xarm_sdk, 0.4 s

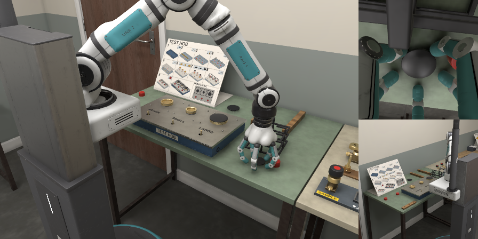R 396 -434 15, 0 0 -100, -67 -74 0, 62, tips 0 -37 147, 37 -12 147, 23 31 146, -24 32 147, -37 -12 146. Base. Camera -418 -760 632, 68 57 -47, 63 -77 -3
arm.set_servo_cartesian([396.2, -433.6, 14.9, -180.0, 0.0, -42.1])
arm.set_gripper_position(333)
arm.move_thumb(0.0, -37.5, 146.6)
arm.move_index(36.9, -11.8, 146.6)
arm.move_middle(22.8, 31.5, 146.3)
arm.move_ring(-24.1, 32.5, 146.7)
arm.move_little(-36.7, -11.7, 146.4)
base.move(0.0, 0.0, 0.0)

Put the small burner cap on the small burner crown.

arm.set_servo_cartesian([396.4, -433.5, 14.2, -179.8, 0.0, -42.1])
arm.set_gripper_position(256)
arm.move_thumb(0.0, -29.5, 146.7)
arm.move_index(29.5, -9.2, 146.7)
arm.move_middle(19.0, 26.4, 146.3)
arm.move_ring(-19.6, 26.5, 146.7)
arm.move_little(-30.5, -10.2, 146.4)
base.move(-0.1, -0.1, 0.0)
